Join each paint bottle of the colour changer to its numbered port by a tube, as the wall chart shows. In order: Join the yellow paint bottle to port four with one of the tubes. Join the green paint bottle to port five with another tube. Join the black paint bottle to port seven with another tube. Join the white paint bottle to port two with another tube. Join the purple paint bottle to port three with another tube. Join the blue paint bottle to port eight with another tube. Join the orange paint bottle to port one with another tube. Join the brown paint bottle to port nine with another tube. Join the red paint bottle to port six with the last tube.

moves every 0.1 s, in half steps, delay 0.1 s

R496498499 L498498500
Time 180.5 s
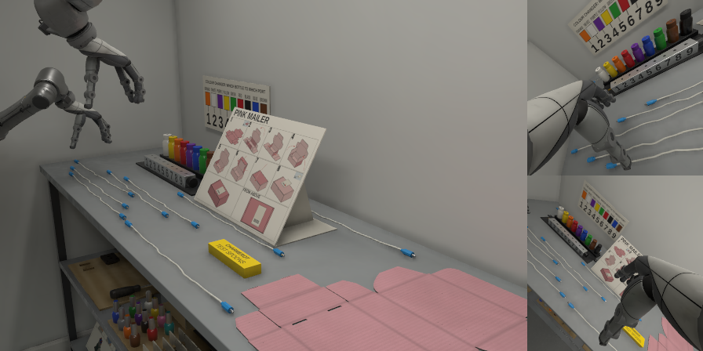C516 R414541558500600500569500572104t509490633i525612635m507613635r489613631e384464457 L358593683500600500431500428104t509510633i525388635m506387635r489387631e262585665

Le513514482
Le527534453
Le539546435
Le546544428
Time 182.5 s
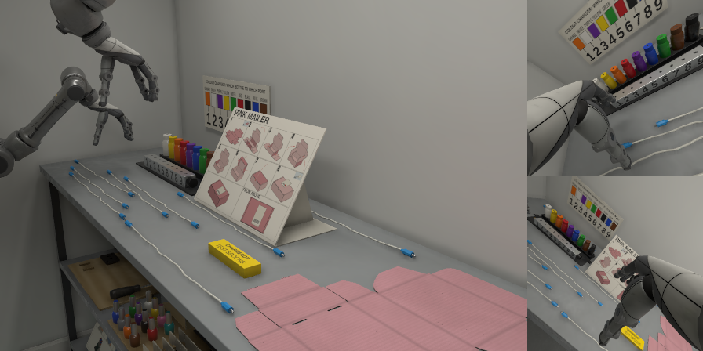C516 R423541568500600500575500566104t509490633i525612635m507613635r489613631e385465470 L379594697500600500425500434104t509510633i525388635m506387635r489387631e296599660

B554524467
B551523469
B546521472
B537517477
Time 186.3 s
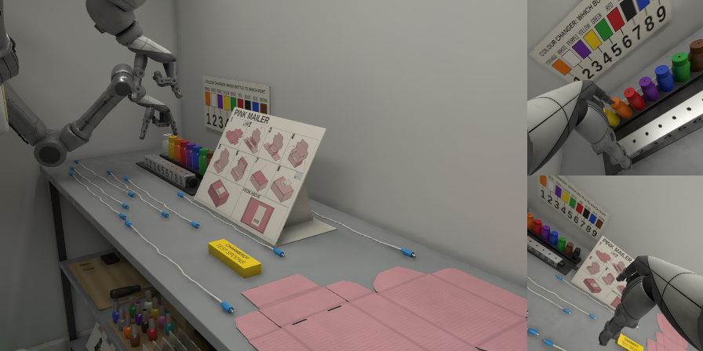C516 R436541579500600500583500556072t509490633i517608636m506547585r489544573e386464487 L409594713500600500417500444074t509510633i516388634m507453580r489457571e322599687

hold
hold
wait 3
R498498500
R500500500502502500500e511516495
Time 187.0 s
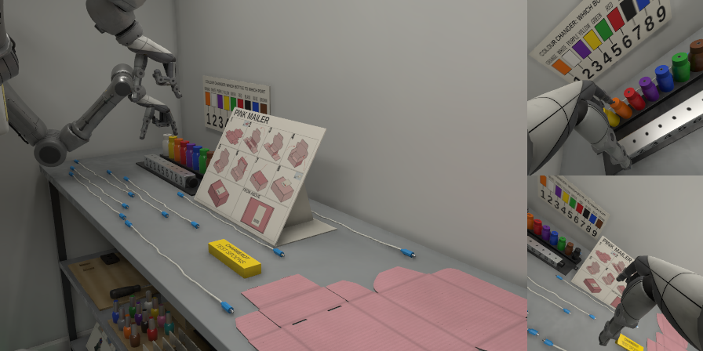C516 R436541579500600500583500556072t509490633i517608636m506547581r489544571e386464487 L409594713500600500417500444074t509510633i516388634m507453580r489457571e322599687

R506506501506504503500e520530489
R512510502508506503500e528544486
R518516504509508505500e538556485
R520524513509510507500e550570487
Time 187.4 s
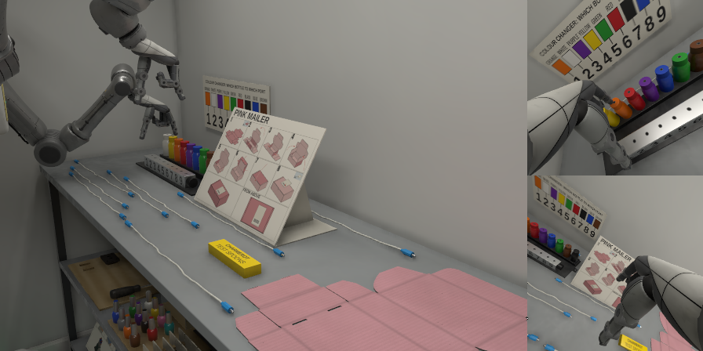C516 R439543579498600504585500553072t509490633i517608636m506547581r489544571e389469485 L409593713500600500417500444074t509510633i516388634m507453580r489457571e322599687

R521530523511510508500e561582494
R521536537509508507500
R519540555509506509500e585588524
R516546571505506509500e595586544
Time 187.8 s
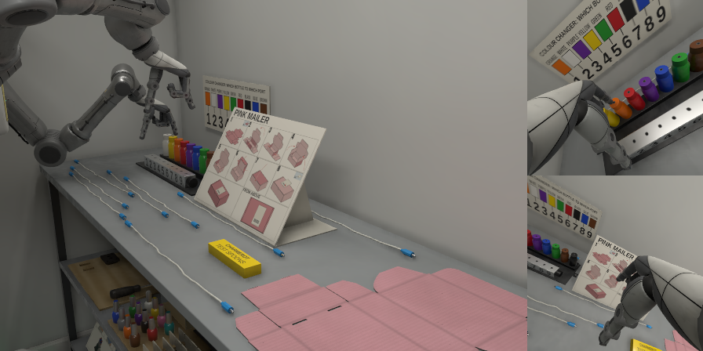C516 R444552587490599513588503547072t509490633i517608636m506547581r489544571e405489485 L409593713500600500417500444074t509510633i516388634m507453580r489457571e322599687

R512542588501502506500e600578565
R504540602e600566591
R496536613496496497500e596542610
R490528618491496493500e591524630
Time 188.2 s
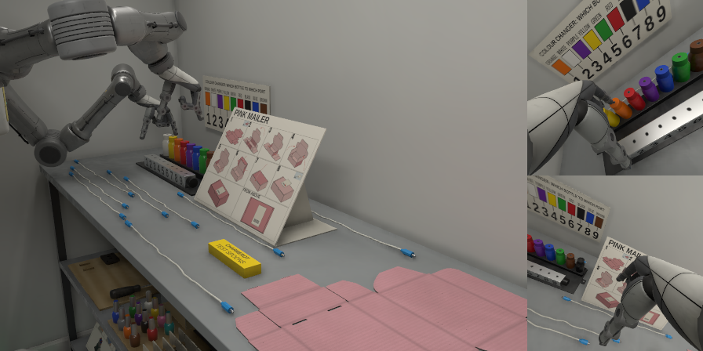C516 R446561608487598513588506547072t509490633i517608636m506547581r489544571e425502502 L409594713500600500417500444074t509510633i516388634m507453580r489457571e322599687

R483518619488494488500e580506638
R482510617486494482500e565488644
R481502608487494476500e548474648
R480492598488496472500e533464642
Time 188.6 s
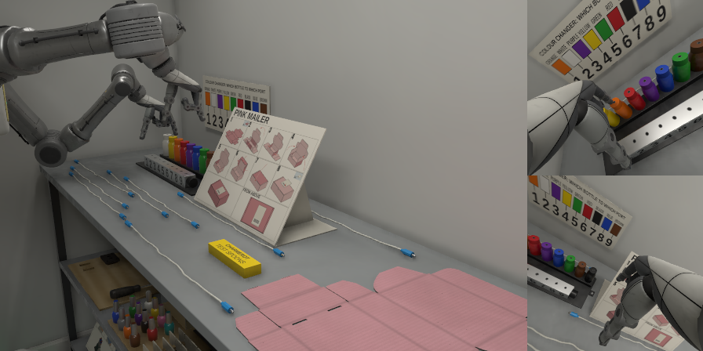C516 R444564632497600503586501550072t509490633i517608636m506547581r489544571e439501532 L409594713500600500417500444074t509510633i516388634m507453580r489457571e322599687

R482486586490496470500e518458632
R485482575490496470500e505454620
R487480563492496473500e495454604
R491480549495498475500e490460585
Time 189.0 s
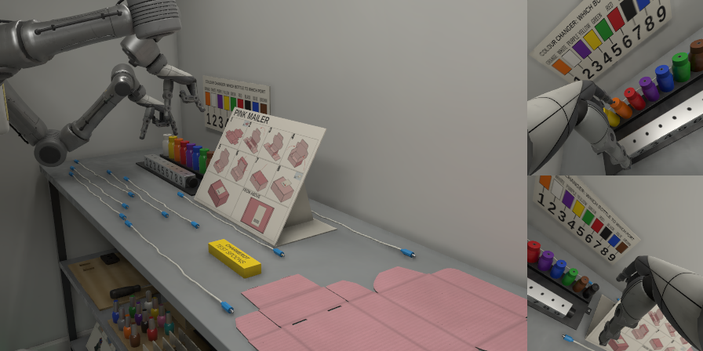C516 R442561648517598496584488553072t509490633i517608636m506547581r489544571e441491557 L408594713500600500417500444074t509510633i516388634m507453580r489457571e322599686

R493482537497498479500e489470565
R495486523498498486500e492480543
R495492509
R498496502501500496500
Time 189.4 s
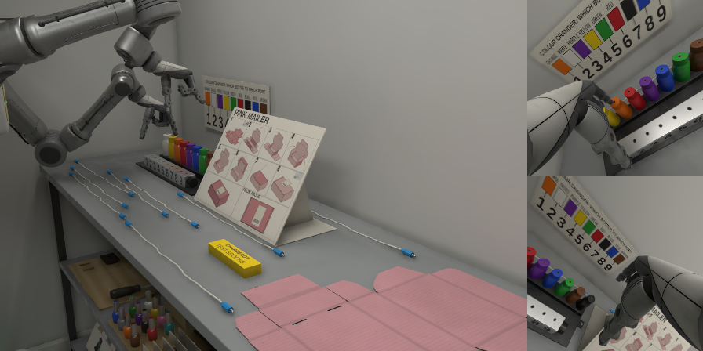C516 R442559654528596494581480554072t509490633i517608636m506547581r489544571e439486566 L408593713500600500417500444074t509510633i516388634m507453580r489457571e322599686

hold
hold
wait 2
R496498499
R494496499
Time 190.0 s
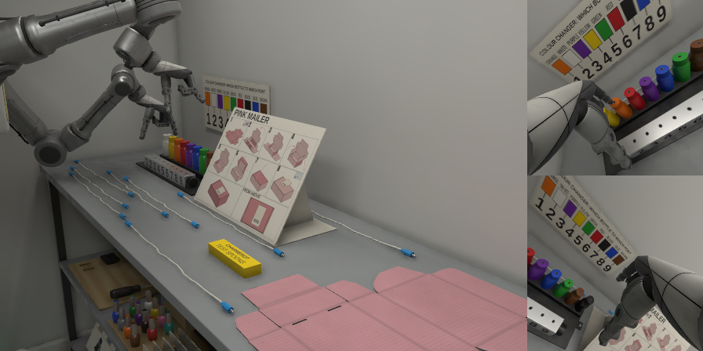C516 R442559654529596494581479554072t509490633i517608636m506547581r489544571e439486567 L408594713500600500417500444074t509510633i516388634m507453580r489457571e322599686

hold
hold
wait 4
R533506523t501503501i500502500 L497470508503500494500t501497501i500504501e497488534
R570512546t501506501i500499500 L496442516505500491500t501494501i500509502e493474568
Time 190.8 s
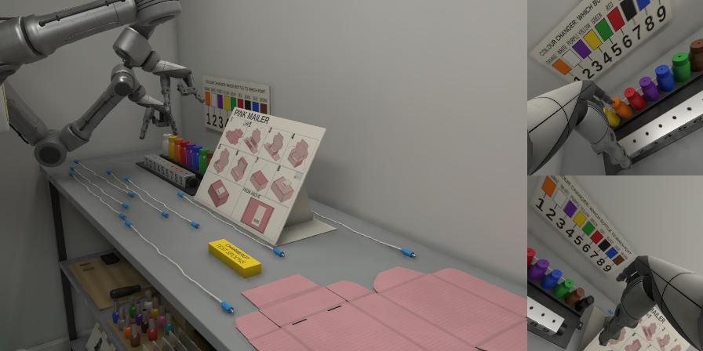C516 R442559654529596494581479554072t509490633i517608636m506547581r489544571e439486568 L408593713500600500417500444073t509510633i516388634m507453580r489457571e321598689

R587516559t502509501i500495500 L495430522508500489500t502491500i500512501e494468574
R586518561500498500500t502510500i500491500 L494432525508500489500t502490500i500512500e501472553
R585522558 L493434537508500489500t502490500i500510498
R581526554t500510501i500489501m501500498r500500499 L491438551508500489500t502490498i500509495
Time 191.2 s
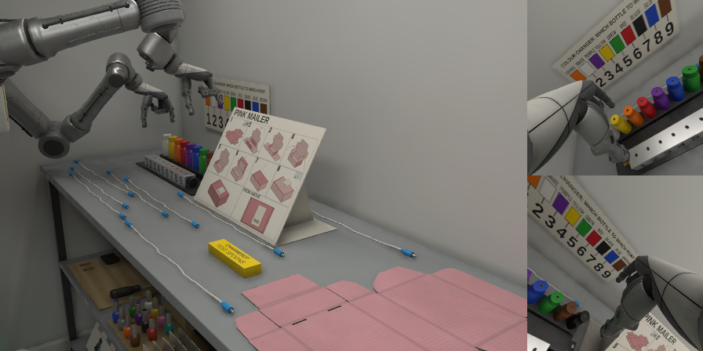C516 R460563666528596493581481555057t511501634i517600636m506547581r489544571e440492574 L408579718508599506417510444054t511499634i517403635m507453580r489457571e321592701

R572534548502500498500t500499500i499500500m501500500r500499500 L488448571506500489500t502490494i499510491
R561542541t500501500i499499500 L485460591505500491500t503490491i500510490
R544544530t500513500i501488500m500500499r500500499 L486474601t502491491i500509494
R531544521t502533497i503468497m500500496r500500497 L486484603503500494500t502491494i501509497
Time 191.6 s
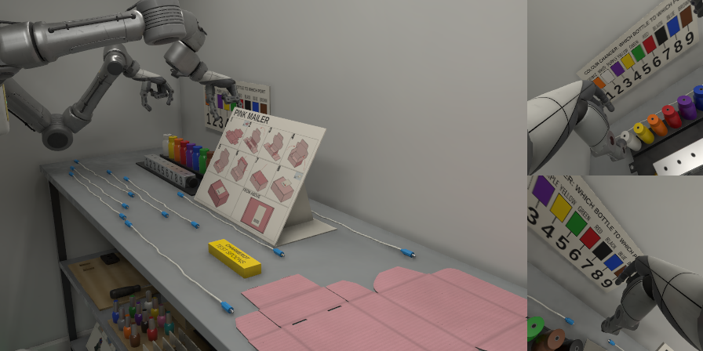C516 R475571676527596493582481554051t511505634i516596636m507547580r489543571e440500582 L407569735515598510418518445033t514485626i516417625m507453580r489457571e319587710

R522544515t499497499i500504499m499500500r500501500 L484494603t502491497i501510499
R517546510t498486499i499515499r500500502 L484502603i501505500
R513550508i498519500r500500502 L488514603t501495500i501505500
R513556508m500500501 L490528600500500502500t501496500
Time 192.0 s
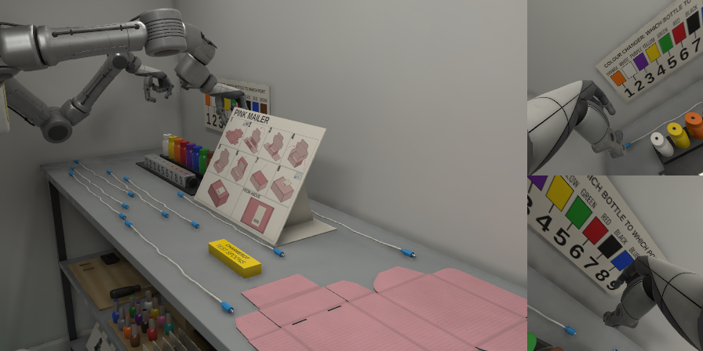C516 R480581679528596493581480554046t512509634i517593635m506547580r489543571e439507586 L404569757516598510419519445019t515475622i518427624m507453580r489457571e313582718

R511560508 L496548588497500506500t500498500i500503500
R510562503 L499566577495500507500t501496500
R506560501 L506584555494500511500t500498499i500503499
R502558498 L511596536492500513500t501490497i502510496m500500497r500499498
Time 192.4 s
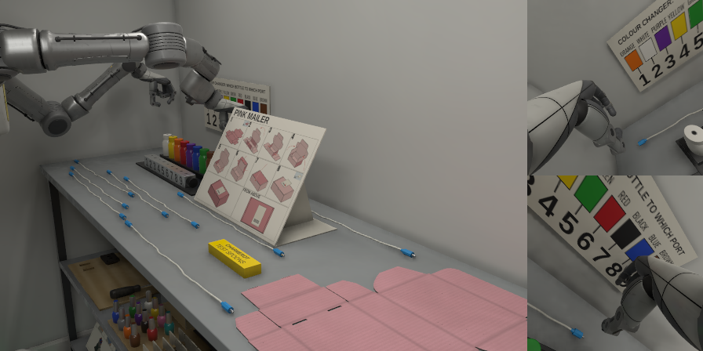C516 R483594681528596493581480555051t511505634i516596635m506547580r489543571e438516590 L403581776511599507418513445013t516471622i518430624m507453580r489457571e312579722

R498554498 L516602518492500515500t500498500i500501500m500499500r500499500
R498552498 L515606510492500515500t500496500i500503500m500500499r500500499
R498550498 L515606506492498515500t500503502i499495502m500500502r500501501
R499546496 L516600504492498515500
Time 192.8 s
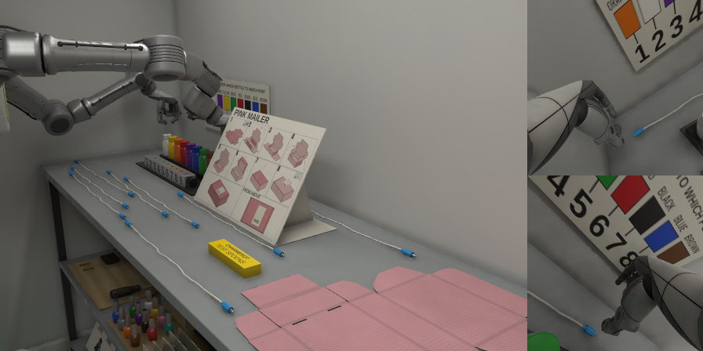C516 R483606681528596493581480555051t511505634i516596635m506547580r489543571e437523593 L406602780500600499417500445006t517466621i519434623m507453579r489456570e316578720

R498528498 L510562499495500509500r500500501
L503524496
hold
hold
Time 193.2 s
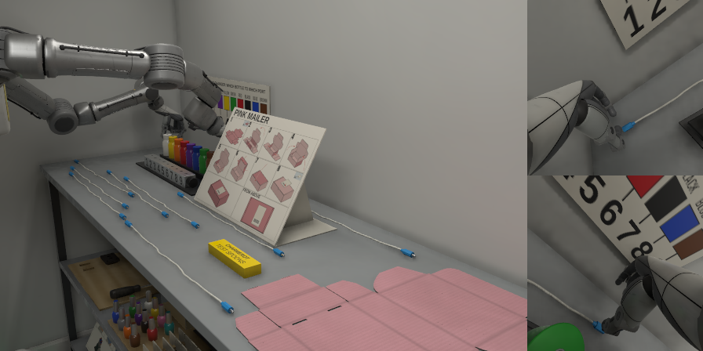C516 R483612681528596494581480555051t511505634i516596635m506547580r489543571e437525593 L408613781494600496417493445010t517468622i518430623m507453580r489457571e319578720

hold
hold
R501500496 L501498496
R501498496
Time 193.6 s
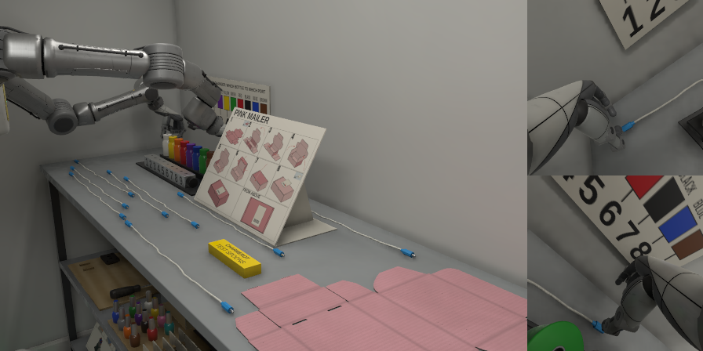C516 R483611681528596494581480555051t511505634i516596635m506547580r489543571e437526593 L408614781495600496417493445011t517468622i518430623m507453580r489457571e319578719

L499496496
L499496496
hold
hold
R495518491500494500500
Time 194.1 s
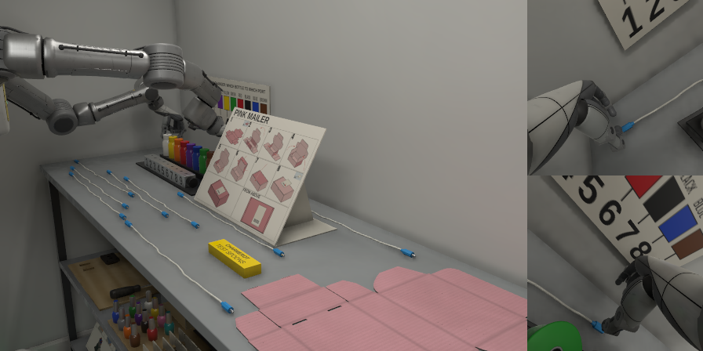C516 R483611681528596494581480555051t511505634i516596635m506547580r489543571e437525593 L408613781495600496417493445011t517468622i518430623m507453580r489457571e319578719

R492538487500488500500
R491540489500490500500
R497530495502494500500
R507516505
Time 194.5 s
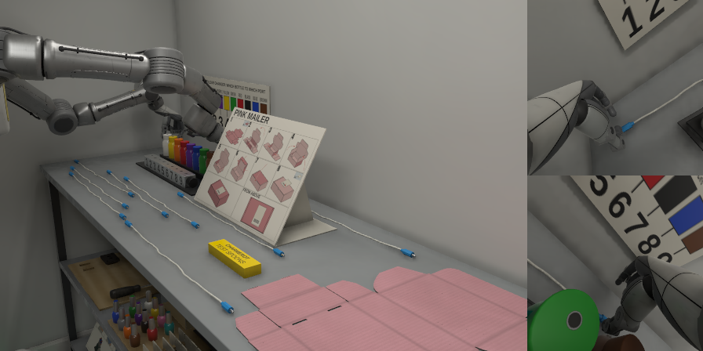C516 R482618680529596495578480559051t511505634i516596635m506547580r489543571e437529592 L408613781495600496417493445011t517468622i518430623m507453580r489457571e319578719

R516504512
R522498515
R520498515
R513498508
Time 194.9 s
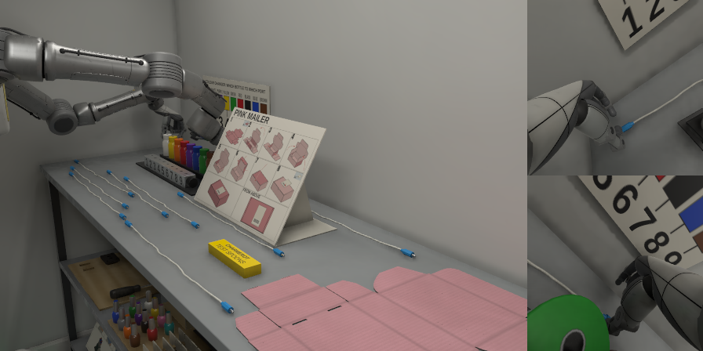C516 R485620682528596496577480560051t511505634i516596635m506547580r489543571e435531595 L408613781495600496417493445011t517468622i518430623m507453580r489457571e319578719

hold
hold
Ri501501500
hold
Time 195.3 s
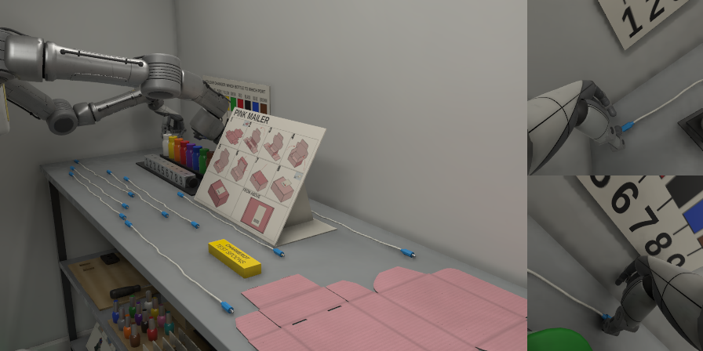C516 R487620684528596496577480560050t511505634i516596636m506547580r489543571e434532596 L408613781495600496417493445011t517468622i518430623m507453580r489457571e319578719

R499496496t501504499i501499500
R498490498t502507495i500495496
R498482498t502509492i499492493
R495478495498500502500t502509490i499491490
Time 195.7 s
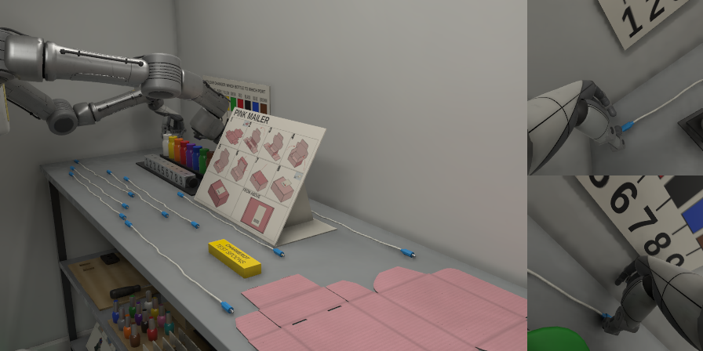C516 R487619684529596496577479560042t513512631i517591633m506547580r489543571e435531596 L408613781495600496417493445011t517468622i518430623m507453580r489457571e319578719

R493478491497500504500t502510493i500491492
R492480487495500507500t502510497i501491496
R489484480492500511500i501490498
R487486478490500513500
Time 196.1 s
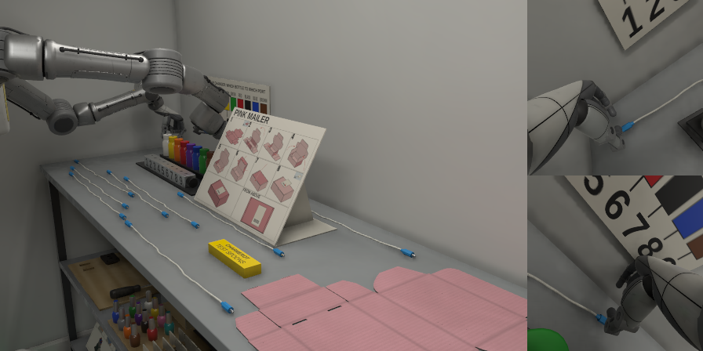C516 R486615682525597493578484560023t515524622i517579624m506547580r489543571e436527594 L408613781495600496417493445011t517468622i518430623m507453580r489457571e319578719

R485488478488500514500i501494500
R485488476488500514500t501503500i501495500
R485490476490500515500t501503500
R490492484t501505500i500498500
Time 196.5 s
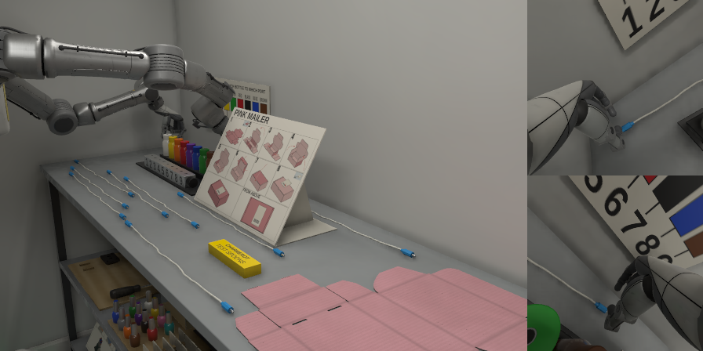C516 R483613677516598485579497561016t516527622i518571624m506547580r489543571e437525591 L408613781495600496417493445011t517468622i518430623m507453580r489457571e319578719

R495496493497500504500t500503499i500497499
Rt500508498i501491497m500500498r500500498
Rt500501500i500499500m501500500r501500500
Rt500500501i499502501m500500501r500500501
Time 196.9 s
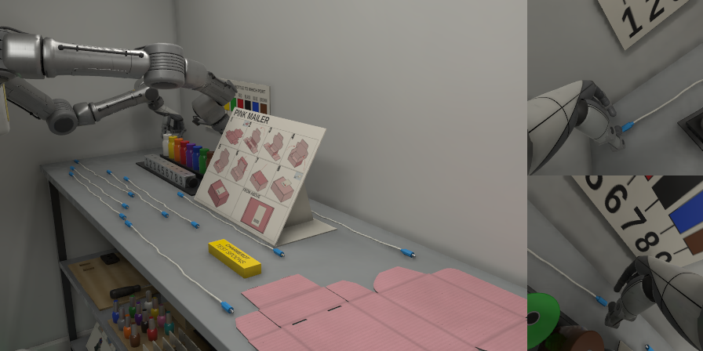C516 R482613676513598483579500561007t517533621i519565622m506547579r489543570e438525591 L408613781495600496417493445011t517468622i518430623m507453580r489457571e319578719

Rr500500501e496494518
Re493478521
Ri500501500e492474529
Re490474531
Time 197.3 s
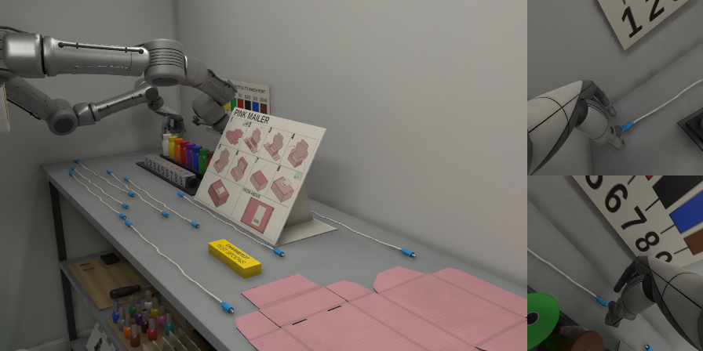C516 R482613676513598484579500561010t517532623i518569624m507547580r489543571e437520594 L408613781495600496417493445011t517468622i518430623m507453580r489457571e319578719

Re488474529
hold
hold
hold
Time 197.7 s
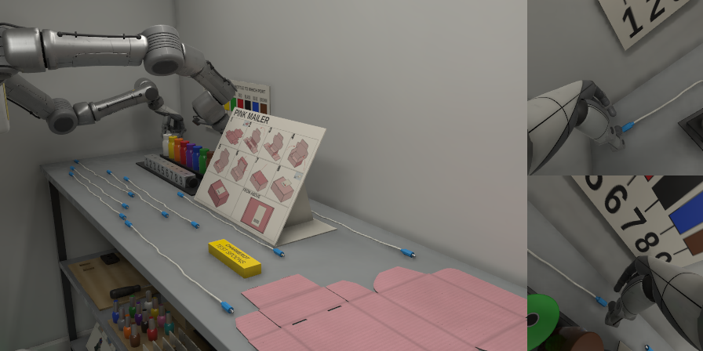C516 R482613676513598484579500561011t517532623i518570624m507547580r489543571e436516597 L408613781495600496417493445011t517468622i518430623m507453580r489457571e319577719

hold
R502522498 L501518496
R504546499 L501540494
R504552499 L501548494
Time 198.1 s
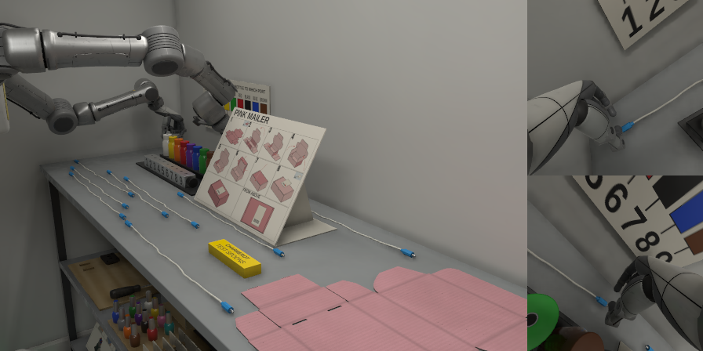C516 R482616676512598483579500561011t517532623i518570624m507547580r489543571e435520598 L408616780495600496417493445011t517468622i518430623m507453580r489457571e319578718

R505542497 L501540494
R501534496 L499532496502500500500
R499524496500502498500 L497522495
R496512497 L497512495
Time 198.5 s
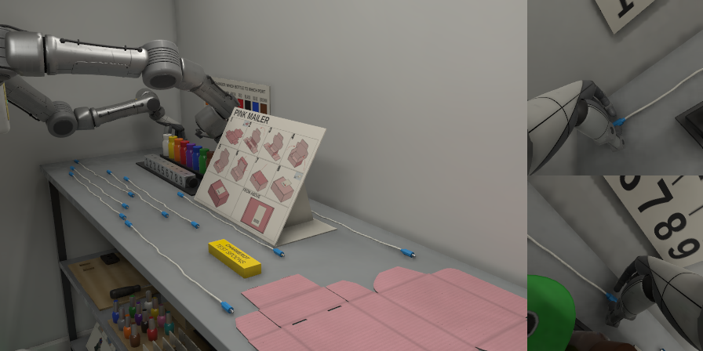C516 R484625676512598483579501561011t517532623i518570624m507547580r489543571e433526600 L408625780494600496417493445011t517468622i518430623m507453580r489457571e319580717

R496504497 L498502498500500500500
hold
L500502498
Rt501502500i500499501 Lt500498500i499500501
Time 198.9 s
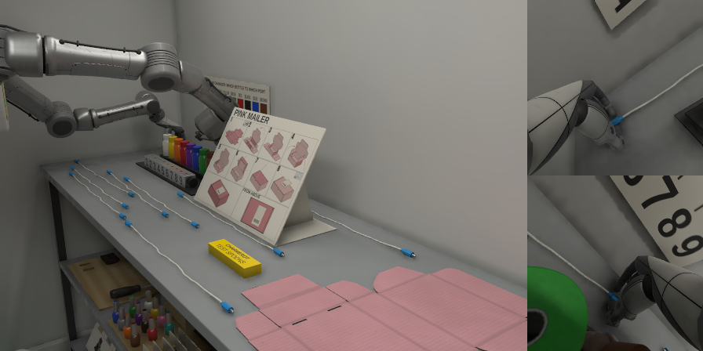C516 R484625676513598483580500560010t517532622i518569623m507547580r489543571e433527601 L408625780494600496417493445010t517468622i518431623m507453580r489457571e320580717

Rt501505500i500496501 Lt501495500i500503501
Lt501495500i500503501
Rt501505500i501496501 Lt501495500i500504501
Rt501505500i501496500 Lt501495500i500504501
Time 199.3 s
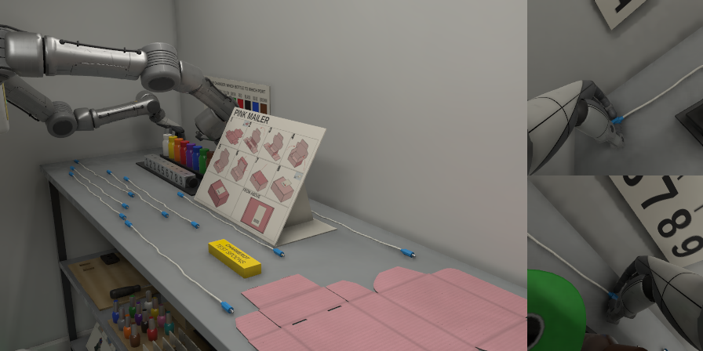C516 R484625677513598484580500560004t517537622i518567623m507547580r489543571e433527601 L409625780494600497417493445003t517463622i518434623m507453580r489457571e320580717

Rt501505500i501496500 Lt501495500i501504501
Rt500502500i500496500 Lt500499500i500501500
Rt500502499i500498499m500500499 Lt500497498i500503498m500500499r500500499
Rt500505498i500496498m500500497r500500497 Lt501494497i501506497m500500496r500500497
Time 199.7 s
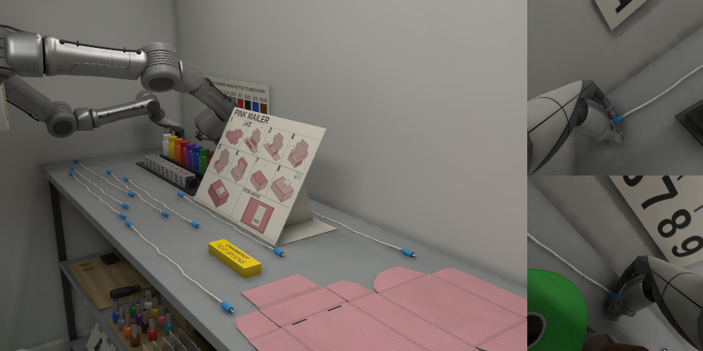C516 R484625676513598484580500560000t518539622i519565623m507547580r489543571e433527601 L409625780494600496417493444001t518461623i519436623m507453580r489457571e320580717

Rt501507498i501494498m500500496 Lt501493497r500500497
Rt500506498r500500497 Lt501494498m500500497r500500497
Rt500506498m500500497r500500497 Lt500494498m500500497r500500497
R497502495t500506498m500500497r500500497 Lt500494498m500500497r500500497
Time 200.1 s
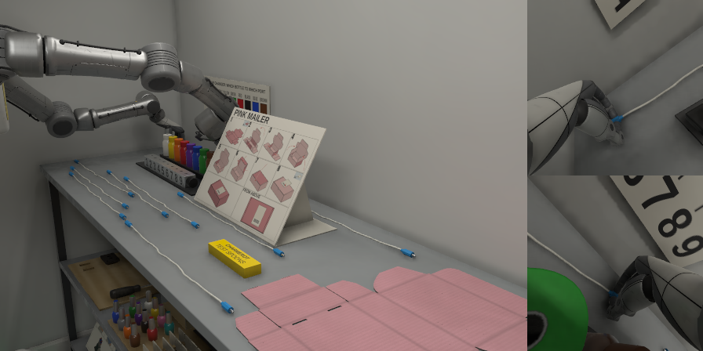C516 R484625676513598483580500560000t518540622i519564623m507547576r489543567e433527601 L408625780494600496417493444000t518461622i519437623m507453575r489456567e320580717

R497496495 L499492496t500494498m500500497r500500497
R497482495t500505498m500500497r500501497 L497480495t500494498m500500497r500499497
R499454496t500506498i501494498m500500497 L498452498502500498500
R498424498t500504499i500496499m500500497r500501497 L496424497503500494500m500500497r500499497
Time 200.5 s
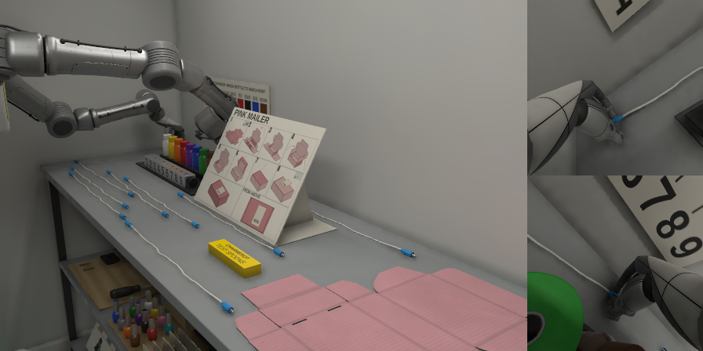C516 R484622676513598483580500560000t518540622i519564623m507547572r489544564e434523599 L408622780494600497417494444000t518460622i519436623m507453572r489456563e319580717

R496410497t500503499i500497499m500501498r500501498 L497410495505500493500
R497410495t500504499i501496498r500501499 L497412495505500495500m500499497r500499498
R499412496t500505498i501495497m500501499 L500412498503500494500
R498414498t500505498i501494497r500501499 L500412498503500494500
